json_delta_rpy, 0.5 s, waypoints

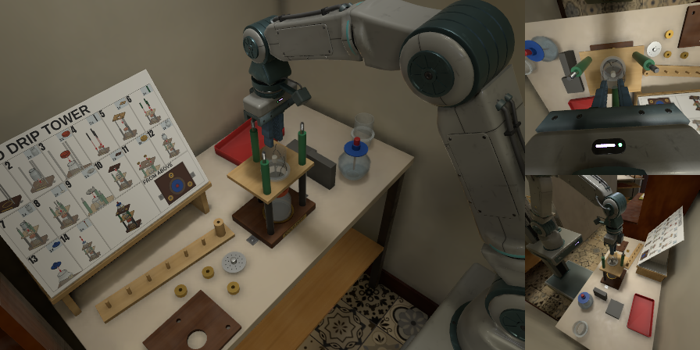R 599 2 264, -1 1 -100, -4 100 1, 18. Camera 88 473 844, 54 -46 -70, -69 -72 -7

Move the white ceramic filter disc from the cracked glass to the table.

{"arm": {"position": {"x": -1.8, "y": 3.0, "z": -48.3}}}
